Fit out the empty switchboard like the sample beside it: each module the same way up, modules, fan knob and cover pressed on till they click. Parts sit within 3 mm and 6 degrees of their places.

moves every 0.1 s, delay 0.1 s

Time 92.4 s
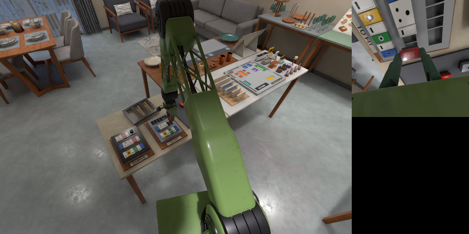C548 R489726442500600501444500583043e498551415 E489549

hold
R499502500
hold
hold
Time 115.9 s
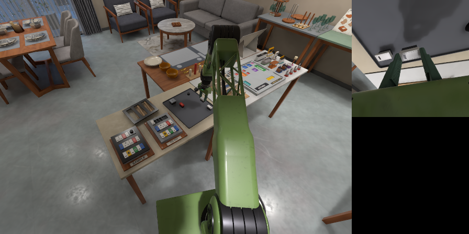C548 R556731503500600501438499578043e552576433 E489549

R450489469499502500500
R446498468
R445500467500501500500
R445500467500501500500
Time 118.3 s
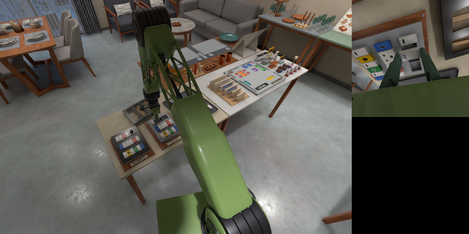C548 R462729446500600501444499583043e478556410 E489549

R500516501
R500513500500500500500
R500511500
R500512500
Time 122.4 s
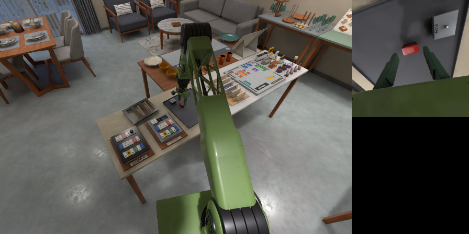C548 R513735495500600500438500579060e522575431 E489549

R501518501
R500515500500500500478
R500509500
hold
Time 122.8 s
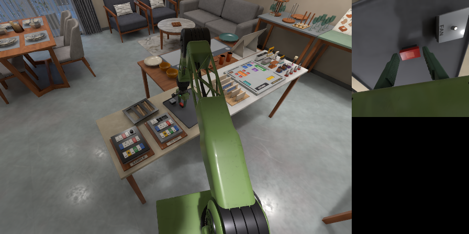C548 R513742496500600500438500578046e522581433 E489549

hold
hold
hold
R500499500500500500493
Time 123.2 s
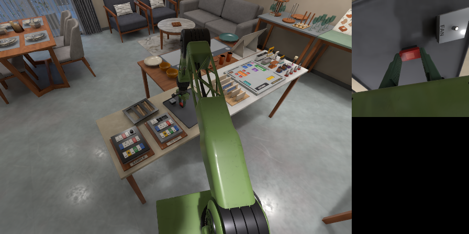C548 R513742496500600500438500578044e522581433 E489549

hold
R500500500
hold
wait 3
R499486499
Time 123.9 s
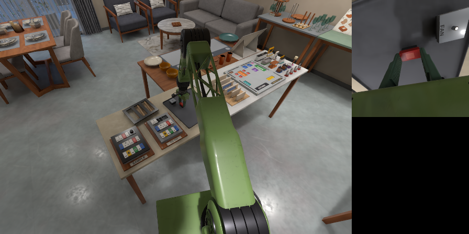C548 R513742496500600500438500578043e522581433 E489549

R498472498
R490464489500501500500
R479468479
R468477469499501500500
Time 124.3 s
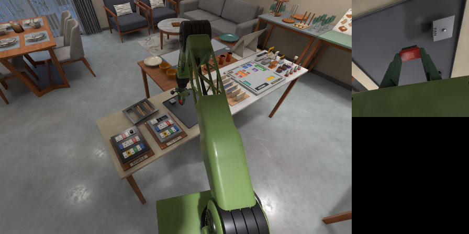C548 R510730492500600501438500579043e521572430 E489549

R461488462499502500500
R458497459500502500500
R457500458500502500500
R457500458499502500500
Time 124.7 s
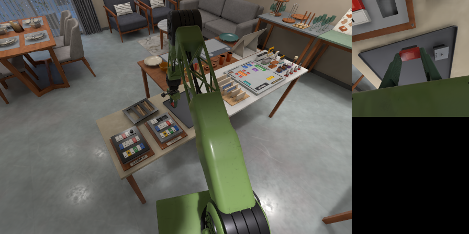C548 R491726474500600501441499580043e505560422 E489549

R458500459499502500500
R460500461500502500500
R464500465500502500500
R470502471
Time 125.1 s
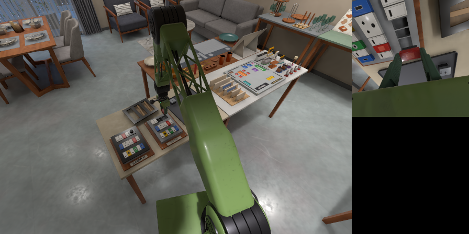C548 R474726457500600501443500582043e489556415 E489549

R477503477499501500500
R485505485
R492507493
R497506498
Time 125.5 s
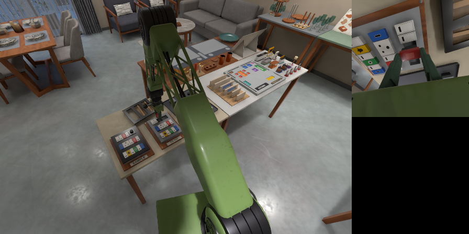C548 R467728449501600500444501583043e483556412 E489549

hold
hold
R500508500
R500516500501501500500
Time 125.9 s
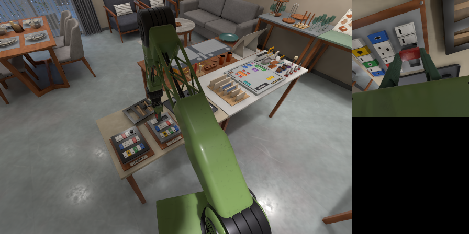C548 R467730450500600500444501583043e482558413 E489549

R500517500
R500512499
R500510500
R500512500
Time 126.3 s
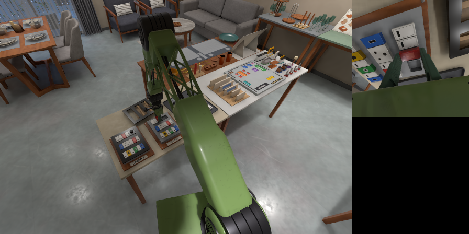C548 R467736450501600501445500583043e481563415 E489549

R500514500
R500515500
R500515500500500500504
hold
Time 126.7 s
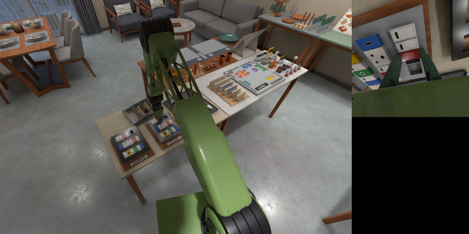C548 R466739450500600501445500583044e481565416 E489549

R500505499
R500500499
R500498499
hold
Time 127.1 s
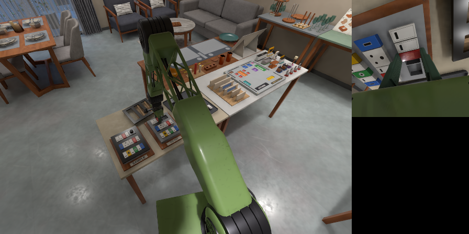C548 R467738449500600501445500583044e481565416 E489549

hold
R500500500
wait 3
R500500500500500500510
R500500500500500500509
hold
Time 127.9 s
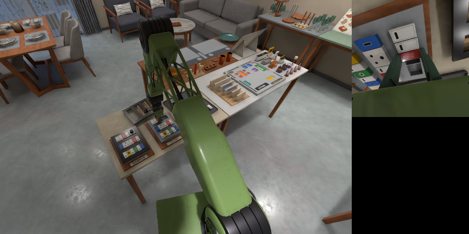C548 R467739449500600501445500583046e481565416 E489549

hold
R501495500500500500507
R504482501
R513474504
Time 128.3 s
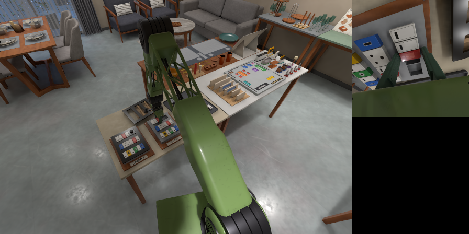C548 R467738449500600501445500583054e481565416 E489549

R529478510
R544488517499499500500
R554495520
R557498521500499500500
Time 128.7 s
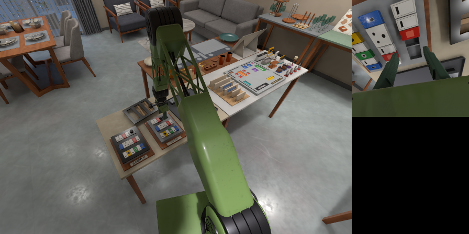C548 R478729454500600500444500583060e492557416 E489549

R558499521
R558500521500498500500
R558500521
R558501521500499500500
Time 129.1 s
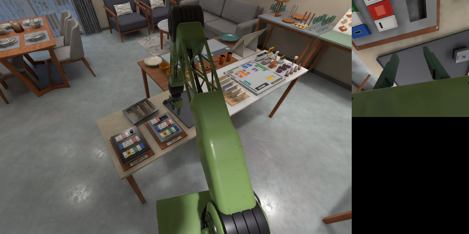C548 R507728464500600500442500581060e517558423 E489549

R557500521500499500500
R557500521
R557500521500499499500
R558500521
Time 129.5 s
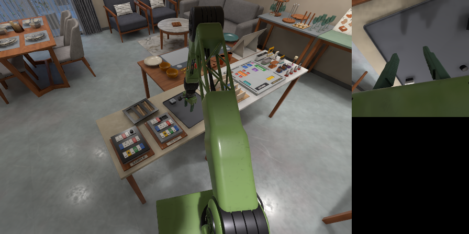C548 R532728473500600500441500581060e537560426 E489549

R558500521501499500500
R556500520501498500500
R552501519
R545504517500499500500
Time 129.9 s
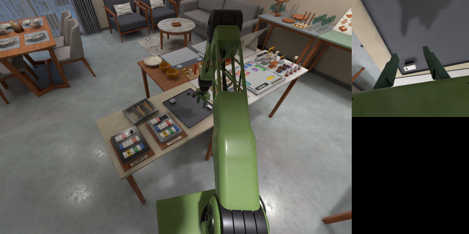C548 R554728481500600500439500580060e551563428 E489549

R537508514500499500500
R526511510
R513513505
R505512501
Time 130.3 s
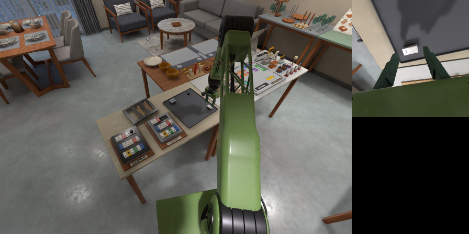C548 R571732488500600500438500579060e564570430 E489549

R501507500
hold
hold
R500507501
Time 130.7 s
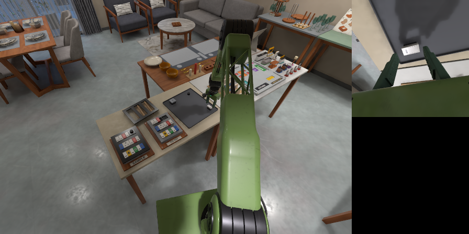C548 R571735488500600500438500579060e564572430 E489549

R500514502500499500500
R500517501
R500515500500500500478
R500508500
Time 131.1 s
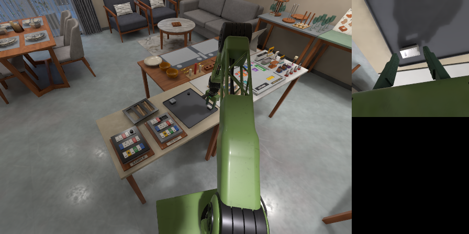C548 R571740488500600500438500578059e564577432 E489549

hold
hold
hold
R500500500500500500492
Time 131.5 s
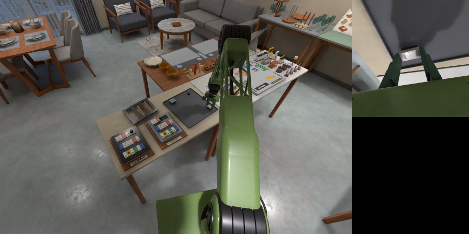C548 R571742488500600500438500578044e564577432 E489549

hold
hold
R500484500500500500504
R496469499
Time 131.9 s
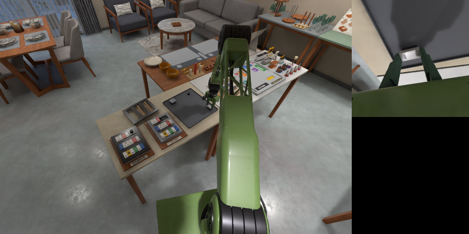C548 R571741488500600500438500578043e564575431 E489549

R481462493
R464468487500501500500
R450479483
R441490479500501500500
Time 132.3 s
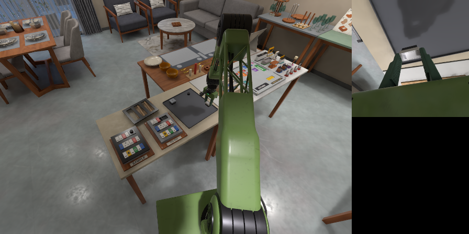C548 R561727485500600501439499579044e554561427 E489549

R436499478499502500500
R435500478
R436500477500501500500
R436500477500501500500
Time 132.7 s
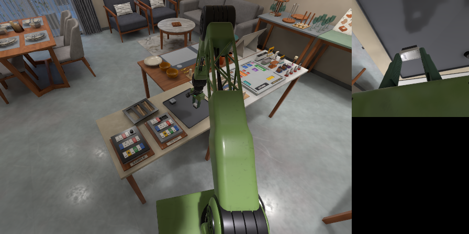C548 R533725475500600500440500580044e533557425 E489549

R436500477500501500500
R436500477500502501500
R436500477
R437500478499501500500
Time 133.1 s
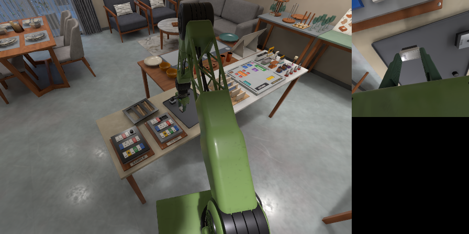C548 R509726466500600501442500581044e516555422 E489549

R441500479499501500500
R446501481500501500500
R455501484500501500500
R464503487500501501500
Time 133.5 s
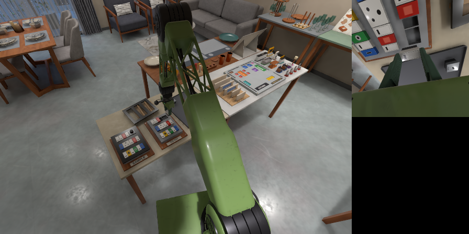C548 R480726456501600500443500582044e492555415 E489549

R477506492500501501500
R488507496
R495505499
hold
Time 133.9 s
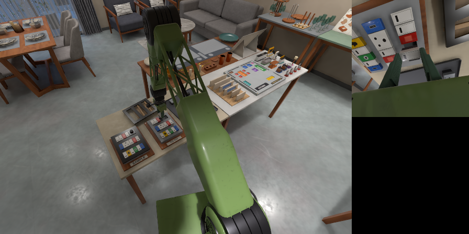C548 R472728452500600500444500583044e487556414 E489549

R500500500
hold
R500502500
R501508500
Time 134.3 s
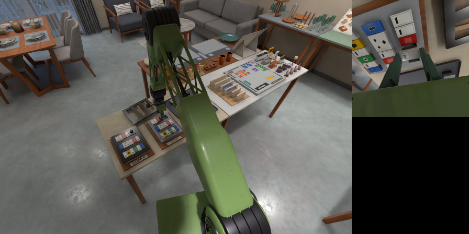C548 R471728452500600500444500583044e486557414 E489549

R501515501
R500516501
R500513500
R500511499
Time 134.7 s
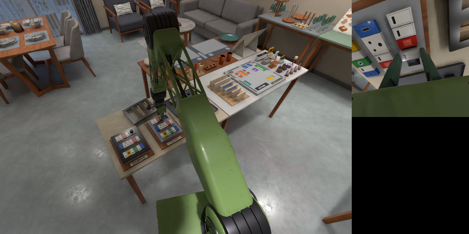C548 R471734453500600500444500583044e486561416 E489549

R500512500
R500514500
R500515500
R500516500
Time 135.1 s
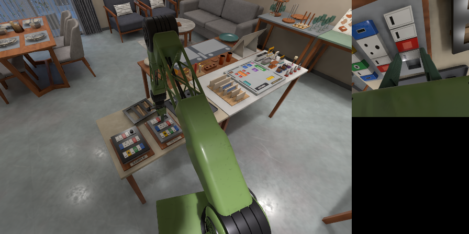C548 R471737453500600501444499583043e485565418 E489549

R500514500
R500506500
R500501500
R500499500
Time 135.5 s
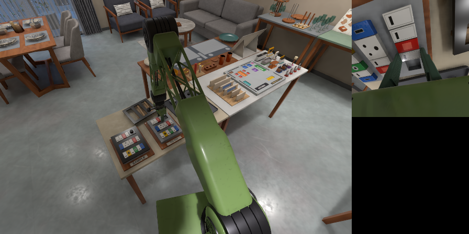C548 R471738453500600501444499583044e485565418 E489549

hold
hold
R500499500500500500510
R500499500500500500509
hold
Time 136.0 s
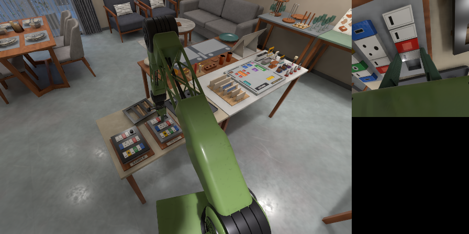C548 R471738453500600501444499583046e485565418 E489549

hold
R501493502500500500507
R502481504
R506476515
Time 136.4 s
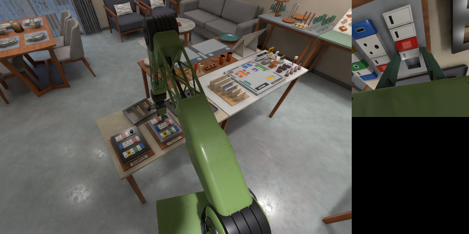C548 R472736453500600501444500583056e486564417 E489549

R513481532499499500500
R519490548499498500500
R523496555500498500500
R523499556
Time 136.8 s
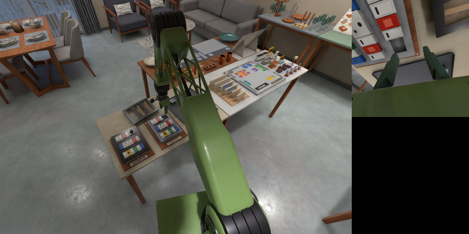C548 R478729469500600500443500582060e493561419 E489549

R524501557500498500500
R523501555501497500500
R521502551
R518505543501498500500
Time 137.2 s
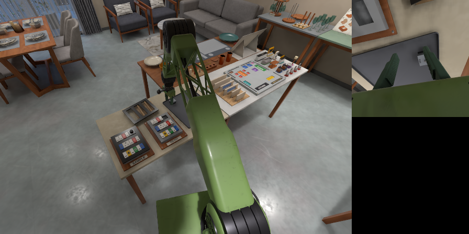C548 R489729496500600500440500580060e505573428 E489549

R514510535
R510512524
R504514511500499500500
R501510504
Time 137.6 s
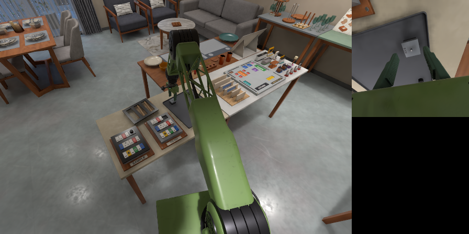C548 R493733506500600500439500579060e509582431 E489549

R500505501
R500501500
hold
hold
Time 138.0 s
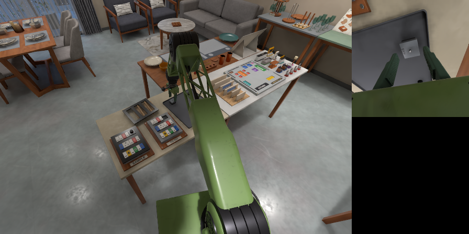C548 R493735507500600500438500579060e509585432 E489549

R499507499
R499514499501500500500
R499517500
R500514500500500500478
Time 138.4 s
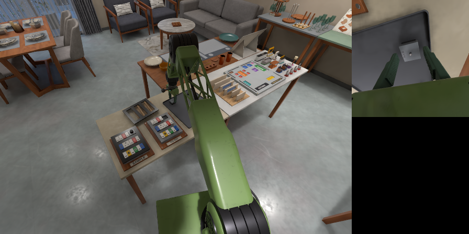C548 R493740506500600500438500579060e509588433 E489549

R500509500
hold
hold
hold
